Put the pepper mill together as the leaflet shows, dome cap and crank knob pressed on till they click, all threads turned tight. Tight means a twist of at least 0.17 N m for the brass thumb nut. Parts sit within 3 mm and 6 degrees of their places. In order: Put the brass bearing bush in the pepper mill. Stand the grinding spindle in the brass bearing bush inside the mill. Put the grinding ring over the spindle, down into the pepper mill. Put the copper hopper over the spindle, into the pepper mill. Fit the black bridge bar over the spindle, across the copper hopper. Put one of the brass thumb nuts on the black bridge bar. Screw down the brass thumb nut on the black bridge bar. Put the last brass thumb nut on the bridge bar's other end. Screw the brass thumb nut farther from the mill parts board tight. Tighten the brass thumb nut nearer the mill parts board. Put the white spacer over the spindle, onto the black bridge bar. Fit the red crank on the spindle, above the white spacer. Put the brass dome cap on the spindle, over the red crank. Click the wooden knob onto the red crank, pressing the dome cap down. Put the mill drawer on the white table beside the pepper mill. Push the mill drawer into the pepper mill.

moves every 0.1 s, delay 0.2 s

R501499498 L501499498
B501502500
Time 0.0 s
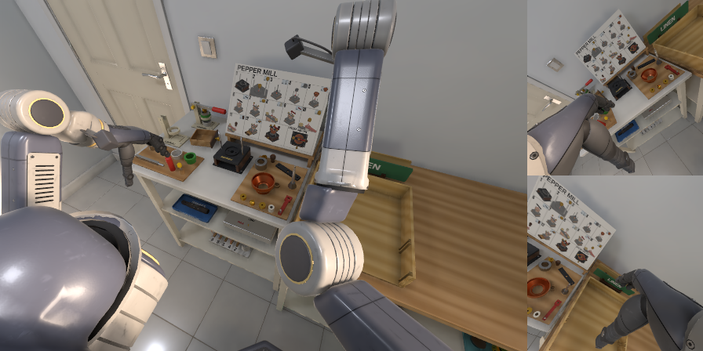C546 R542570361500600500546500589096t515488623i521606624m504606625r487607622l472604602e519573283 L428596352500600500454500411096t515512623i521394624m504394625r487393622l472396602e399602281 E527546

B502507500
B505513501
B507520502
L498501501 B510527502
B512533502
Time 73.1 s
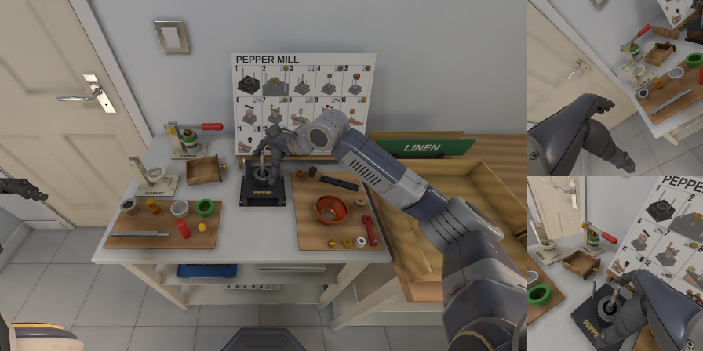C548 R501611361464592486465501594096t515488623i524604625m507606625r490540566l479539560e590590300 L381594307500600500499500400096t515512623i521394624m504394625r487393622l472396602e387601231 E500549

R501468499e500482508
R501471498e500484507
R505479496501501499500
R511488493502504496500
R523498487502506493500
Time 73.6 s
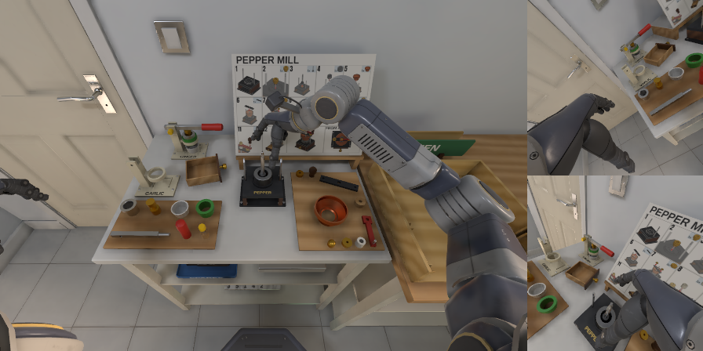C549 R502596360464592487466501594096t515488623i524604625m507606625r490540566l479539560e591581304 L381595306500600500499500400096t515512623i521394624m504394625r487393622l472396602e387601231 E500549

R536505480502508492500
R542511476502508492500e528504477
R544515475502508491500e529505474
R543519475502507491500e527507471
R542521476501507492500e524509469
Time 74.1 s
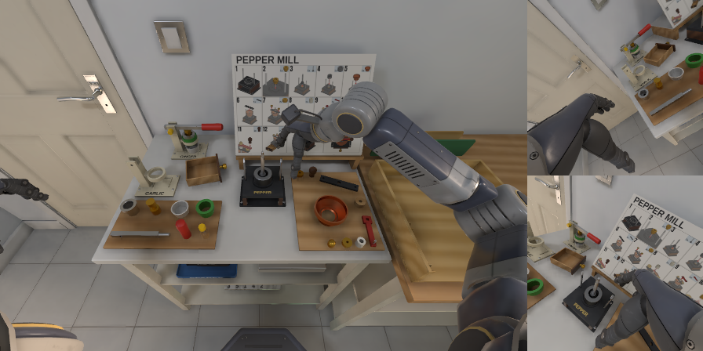C548 R520600350477597495480500598096t515488623i524604625m507606625r490540566l479539560e602581294 L381595307500600500499500400096t515512623i521394624m504394625r487393622l472396602e386601231 E500549

R541522477501507492500e522509467
R540525478501507491500
R536528480500507491500
R530530482500507492500
R520526488500506494500
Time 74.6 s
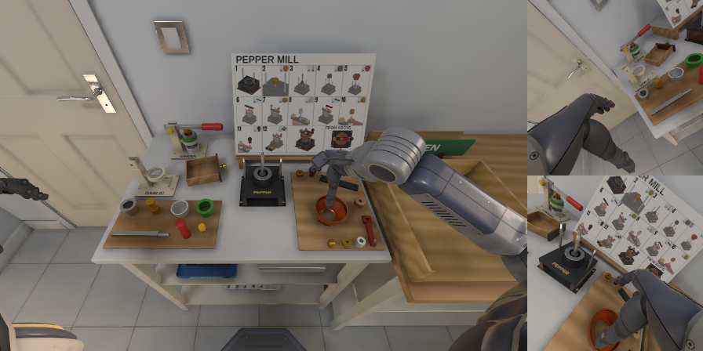C548 R543613338492600499493501600096t515488623i524604625m507606625r490540566l479539560e614587276 L381594307500600500499500400096t515512623i521394624m504394625r487393622l472396602e386601231 E500549

R510520494500504496500e502504491
R503512498e500500498
R501504499500500499500e499500500
hold
hold
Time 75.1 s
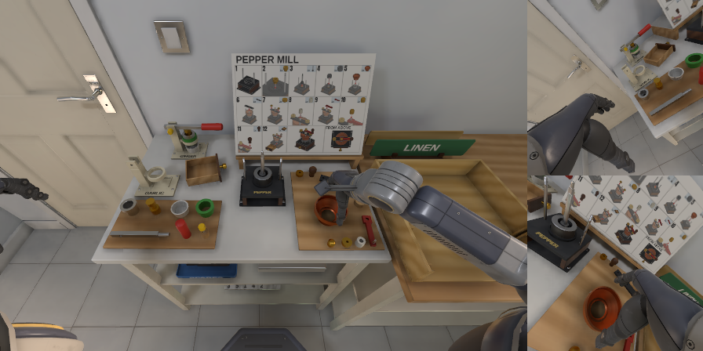C548 R548623335499600499500501600096t515488623i524604625m507606625r490540566l479539560e615591269 L381595307500600500499500400096t515512623i521394624m504394625r487393622l472396602e386601231 E500549

hold
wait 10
R500506499
R499512500
R499514500
R500512499
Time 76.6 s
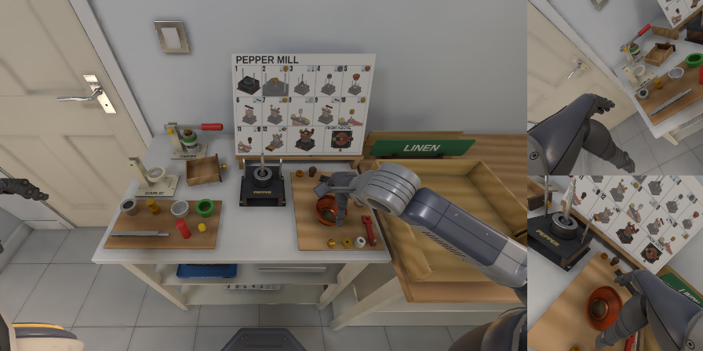C548 R548625335499600499499501600096t515488623i524604625m507606625r490540566l479539560e615592269 L381595307500600500499500400096t515512623i521394624m504394625r487393622l472396602e386601231 E500549

R501510499
R501509499
hold
R500501499
hold
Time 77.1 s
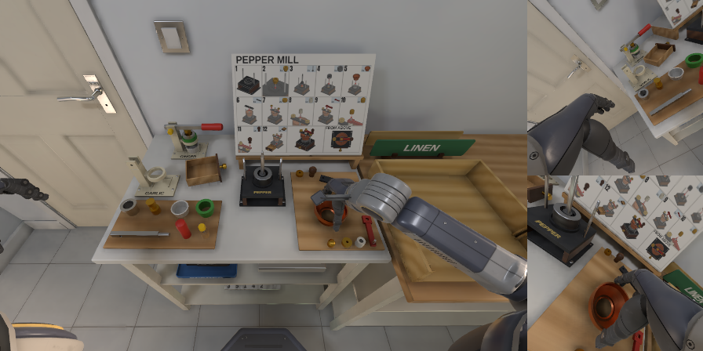C548 R548631335499600499499501600096t515488623i524604625m507606625r490540566l479539560e614595267 L381595307500600500499500400096t515512623i521394624m504394625r487393622l472396602e386601231 E500549

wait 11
Rt500510502i500495501m500495500
Rt500516502i500488501m500488500
Rt500514501i500490500m500488500
Rt500501500i500504499m500494500
Rt500506501i500504500m500501500l500500499
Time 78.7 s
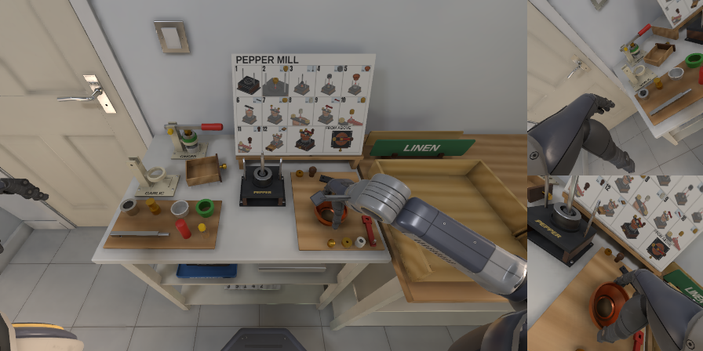C548 R548631335499600499499501600087t515496624i524597626m507597625r490540566l479539560e614595267 L381595307500600500499500400096t515512623i521394624m504394625r487393622l472396602e386601231 E500549

Rt500511502i499498501m500497500r500500497l500500498
R501497499t500517502i499494501m500495500l501500497
R501490499t500514502i500494502m500492501r500500497
R499482500t500514501i500493502m500490500r500500497l501501497
R493474503r500500497e498486521
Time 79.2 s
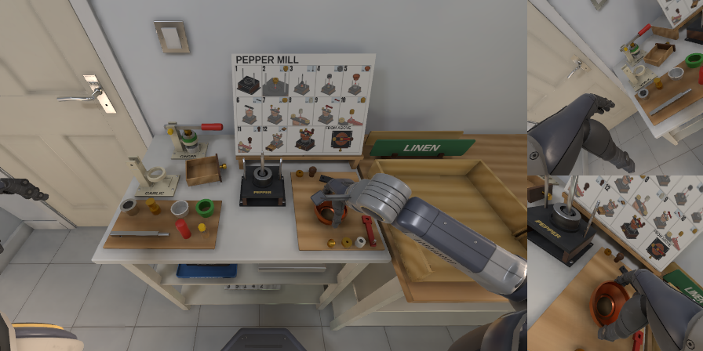C548 R548629335499600499499501600087t515499625i524601626m506599625r490540563l479539557e614594267 L381595307500600500499500400096t515512623i521394624m504394625r487393622l472396602e386601231 E500549

R486468506m500491500r500500497l500500498e494481532
R479464510t500515501r500501497l500500498e487479541
R473462514e480477546
R469463516i499494501r500501498l500501498e475475546
R467465516e472475543
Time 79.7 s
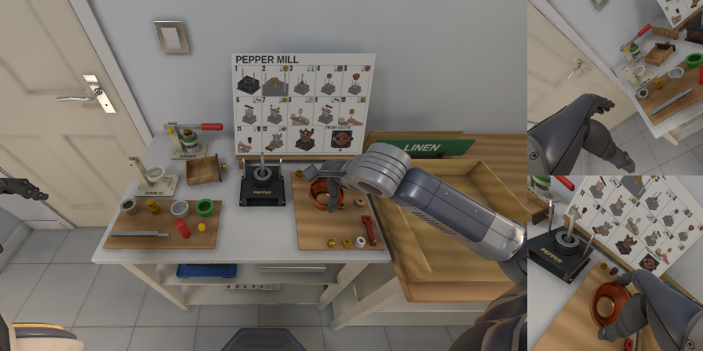C548 R539611340499600499499501600086t515498625i524600626m506598625r490540558l479540553e609584285 L381594307500600500499500400096t515512623i521394624m504394625r487393622l472396602e386601231 E500549

R467466516500500500500e469475539
R466467517r499501499l500501499e466476535
R465469518e464474531
R464471518e465475526
R464473518r500502499e461477523
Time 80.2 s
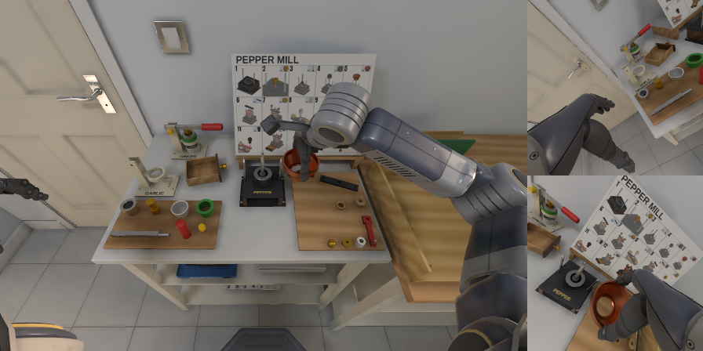C548 R520593350499600499500501600086t515498625i523600626m506598625r490541557l478541551e592570306 L381595307500600500499500400096t515512623i521394624m504394625r487393622l472396602e387601231 E500549

R465476518e461480519
R469485516e468486513
R475495513500500501500e476493508
R487509507e489502503
R496520502
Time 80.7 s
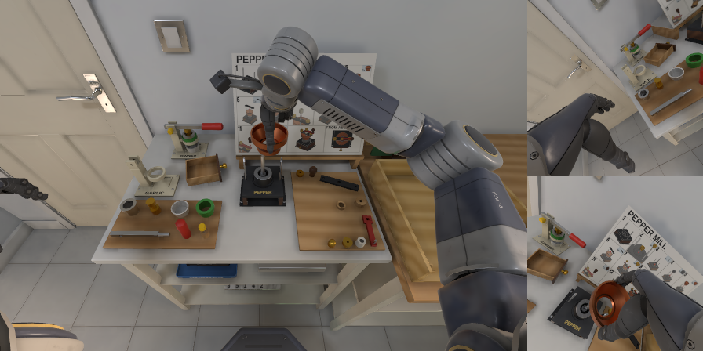C549 R502584360499600498500502600086t515498625i523600626m506598625r490543556l478541551e574561315 L381595306500600500499500400096t515512623i521394624m504394625r487393622l472396602e387601231 E500549

R500526499
R501530499
R501531499
R501529499
R501523498e503510498
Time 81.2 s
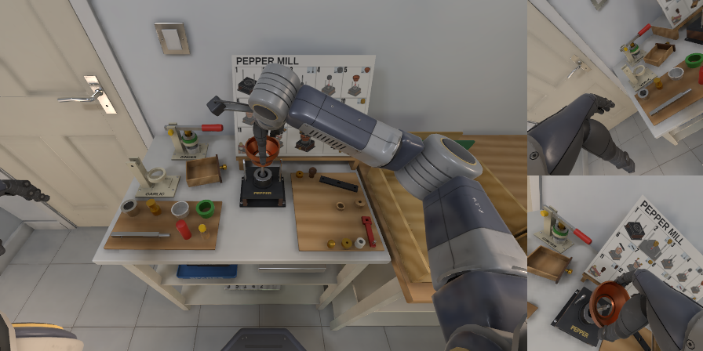C549 R500599361499600498500502600086t515498625i523600626m506598625r490543556l478541551e574570314 L381596306500600500499500400096t515512623i521394624m504394625r487393622l472396602e387602231 E500549

R501517498
R502508499
hold
R501499499
hold
